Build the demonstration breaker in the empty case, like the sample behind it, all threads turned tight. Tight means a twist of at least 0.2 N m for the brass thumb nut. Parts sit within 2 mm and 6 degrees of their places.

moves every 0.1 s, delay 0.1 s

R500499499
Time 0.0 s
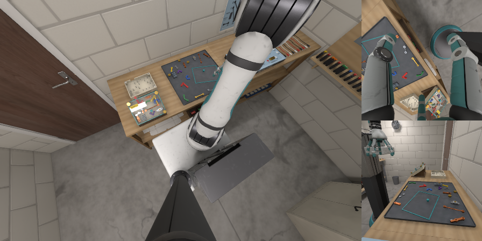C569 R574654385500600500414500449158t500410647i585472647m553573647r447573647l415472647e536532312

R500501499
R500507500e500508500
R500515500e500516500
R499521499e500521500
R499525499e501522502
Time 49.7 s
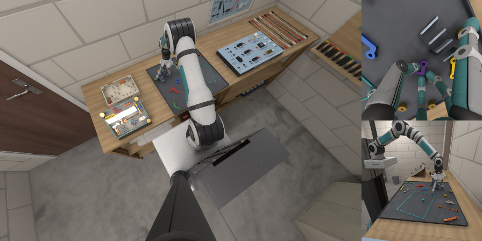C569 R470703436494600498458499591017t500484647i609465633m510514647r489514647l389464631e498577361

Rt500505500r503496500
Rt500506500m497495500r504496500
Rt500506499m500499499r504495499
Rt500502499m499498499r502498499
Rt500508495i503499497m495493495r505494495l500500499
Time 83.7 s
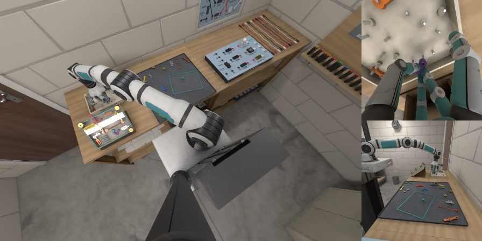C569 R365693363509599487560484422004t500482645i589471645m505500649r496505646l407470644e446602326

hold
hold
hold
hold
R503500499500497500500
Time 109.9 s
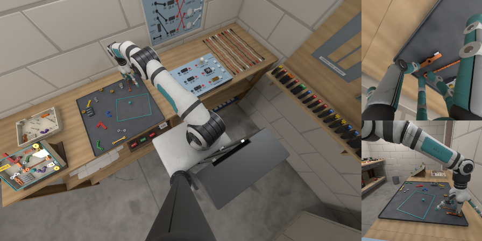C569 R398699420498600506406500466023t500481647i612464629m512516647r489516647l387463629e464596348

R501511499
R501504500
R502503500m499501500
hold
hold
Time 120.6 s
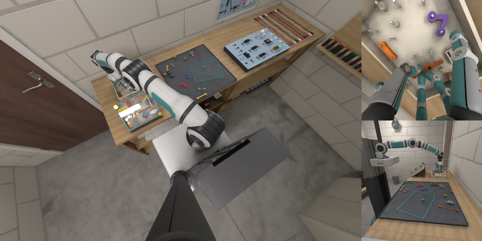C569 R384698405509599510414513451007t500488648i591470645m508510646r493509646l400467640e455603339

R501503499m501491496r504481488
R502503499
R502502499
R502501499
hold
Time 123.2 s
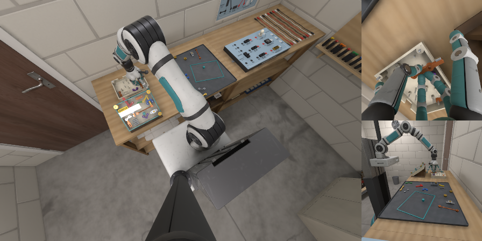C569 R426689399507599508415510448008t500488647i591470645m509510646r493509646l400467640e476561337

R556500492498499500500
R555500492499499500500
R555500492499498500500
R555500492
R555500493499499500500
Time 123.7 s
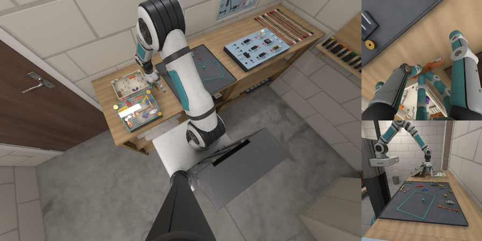C569 R456690395506600506416508446008t500488647i591470645m509510646r493509646l400467640e490550335

R553501493
R549502493499499500500
R540505494
R531508495
R518509497500500500500
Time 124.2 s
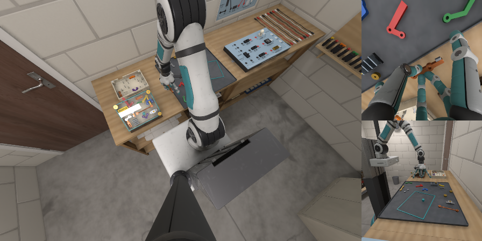C569 R479693392505600505417507445008t500488647i590470645m509510646r493509646l400467640e500546336

R508508499
R503506499
R501503499
hold
hold
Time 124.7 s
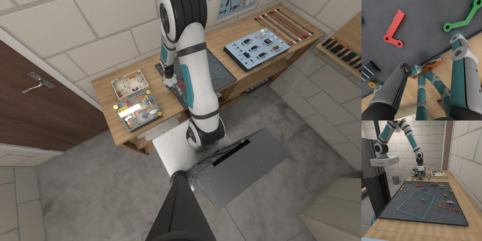C569 R481696392505600505417507445008t500488647i590470645m509510646r493509646l400467640e500547338

hold
hold
R500500500
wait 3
R501500500
R501501500501500500500
R502503500502500499500
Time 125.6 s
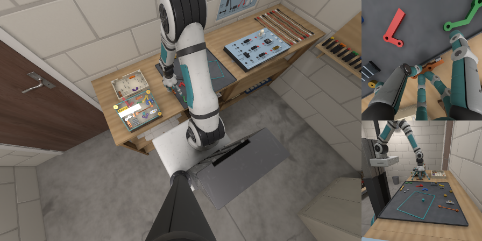C569 R481696392505600506417507445008t500488647i590470645m509510646r493509646l400467640e500548338

R503505499503501499500
R503507500502501499500
R503507500
R503506500
R502504500
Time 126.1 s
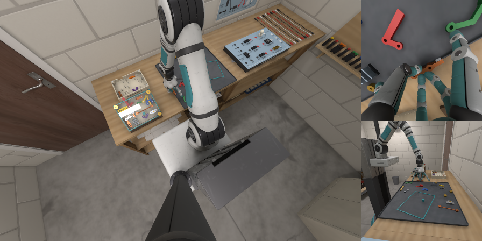C569 R482700392507599508417510446008t500488647i591470645m509510646r493509646l400467640e499550340

R501502500
R501501499t500516490m500494498r503485491
Rt500506497m500498499r501495497
Rt500499500m500501500r500501500
Rm501501500
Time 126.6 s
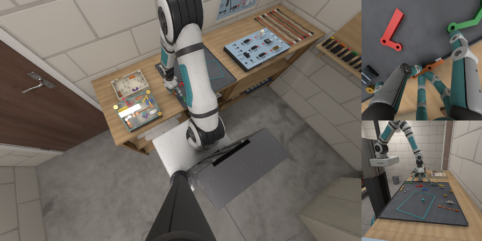C569 R482701392507599508417510446009t500487648i590470645m508511646r493510646l400467640e499550340

Rr499501500
Rt500500499m502501500
Rt500499499m502502500r498501500
hold
Rt500499500r498501500
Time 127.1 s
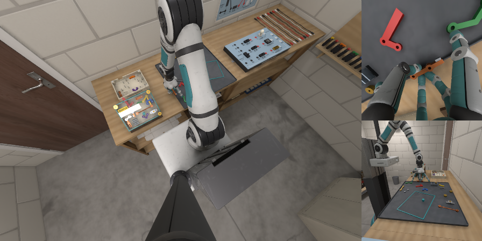C569 R482701392507599508417510446014t500485647i591470645m510513646r492511646l400467640e499550341

R501499500501500499500t500495500i505498497m503503500r497504500l497499498
R501498500501501498500t500492499i513496492m504506500r496507500l494498495
R501498501501501498500t500490499i513496492m506509500r494509500l491497493
R502498501501501498500t500490500i513496491m506510501r493510501l493498495
R503499501500502497500t500491500i511497491m505509500r494508500
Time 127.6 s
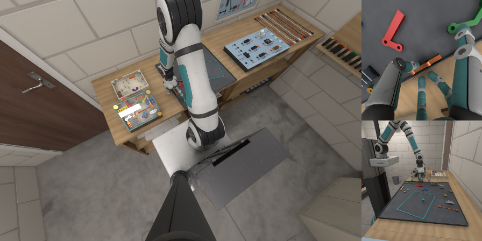C569 R483701393510599510416513447034t500474647i603466637m516521646r486520646l394466636e498550340

R503499501500501497500i509497493m503505500r496505500l496499496
R503498501501501498500m501502500r498503500l494498495
R503498500501501498500i503499497
R503498500501501498500
R503498501501501498500i501500499
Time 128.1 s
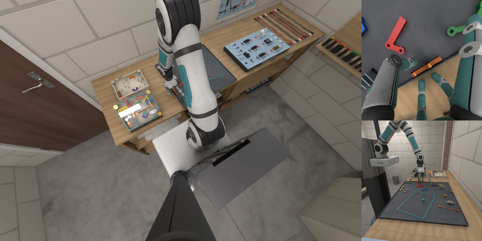C569 R484700393515598510416518449046t500469646i612463630m518526647r482525646l388464630e497551340

R503498501500501498500
R502499500500501498500
R502499500
R503499500
R505499501
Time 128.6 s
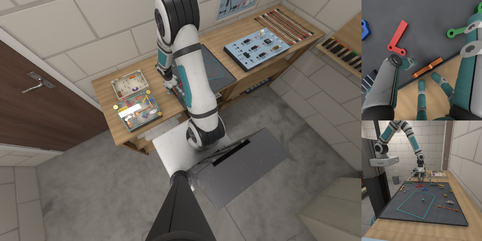C569 R485700394517598510416520450046t500469646i613463629m518526647r482525646l388463629e497551340

R506499502
R505499502
R505500502m500498500
R505500502
R506500502500500499500m500495499
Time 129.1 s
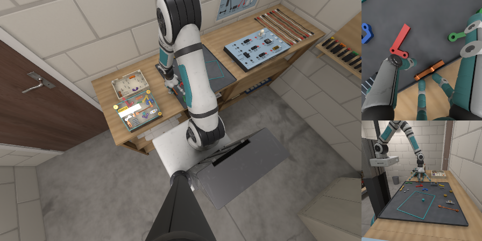C569 R487700395517598510416520450049t500469646i613463629m519530648r482525646l388463629e498551341

R506499503m499493498
R506499503m499490497
R507499503m498488497
R507499503m497485496
R507499503m496483496
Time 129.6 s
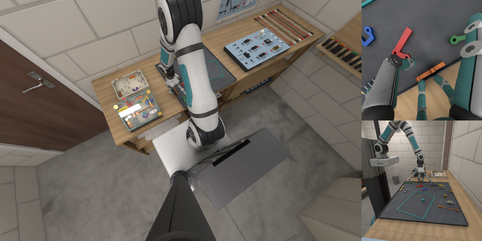C569 R489699396518598510415520451053t500469646i613463629m519537649r482525646l388463629e499551341

R507499503m495480495
R508499504m495477494
R508499504m495473493
R508499504m495471491
R507498504m494469490
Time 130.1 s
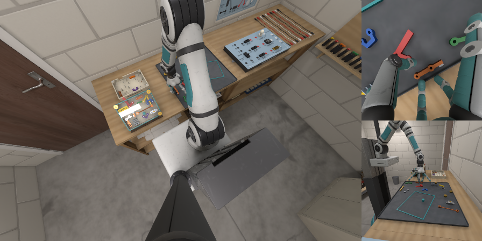C569 R491699397517598509415520451054t500469646i613463629m519539649r482525646l388463629e501551342

R505493503500499501500m493467489
R501488501499499503500m496475490
R493488498498500505500m502505502
R486490497497500506500t500501500m501511506r501499500
R482493497495500508500t500505500m499510507r503496500
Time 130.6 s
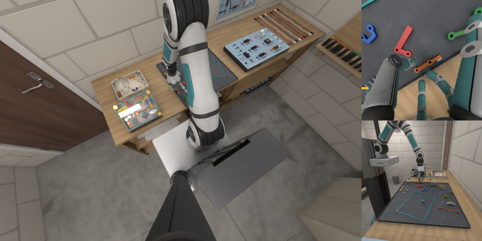C569 R488694397511599507414513450039t500469646i613463629m515515643r482525646l388463629e502548339

R481495498495500509500t500508500r505493500
R484497499496500507500t500510500m498499501r506491500
R488498499497500505500t500505500m497497500r503496500
R493498499t500504500r503496500
Rt500504498i499500501m497497498r502497498l501500501
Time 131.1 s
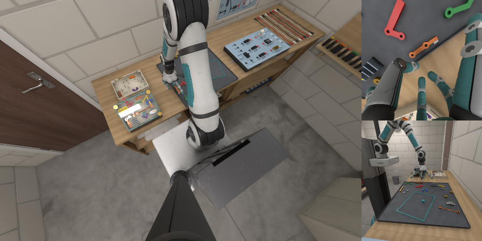C569 R479693396500600500414500450026t500479647i613463629m512517646r487518647l388463629e502548339

Rt500501500i500500501m499500500r501499500l500500499
Rt500503499m499498499r502498499l501500500
Rt500506497i496501504m497495498r503495498l503501502
Rt500500501i499500500m501500501r500500501l498499498
Rt500500501m500500501r500499500l496499496
